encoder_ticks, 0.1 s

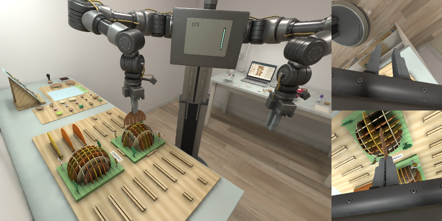R joints 100 44 -114 124 -73 -3 39, 429 -295 229, 0 -1 -100, 78 62 0, 1. L joints 104 39 -116 119 -70 1 78, 455 273 243, 0 0 -100, 100 0 0, 22. Torso joints 913. Base. Camera 1065 -98 613, -86 -8 -50, -12 99 5
3188,2553,756,3459,1222,2012,2492,1,3227,2495,727,3403,1253,2059,2933,22,913,0,0,2048

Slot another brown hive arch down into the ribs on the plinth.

3159,2474,766,3436,1238,1996,2395,0,3226,2493,727,3402,1254,2058,2934,22,914,0,0,2048
